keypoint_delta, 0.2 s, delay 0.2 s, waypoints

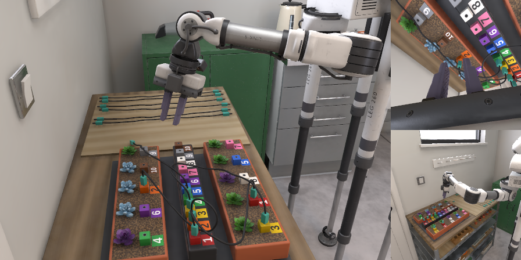R -66 397 781, -26 96 -14, 92 20 -35, 24. Base. Camera 609, -1 48 87, 100 1 0

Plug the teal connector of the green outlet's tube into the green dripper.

R443501550509504532514506554 B500500500
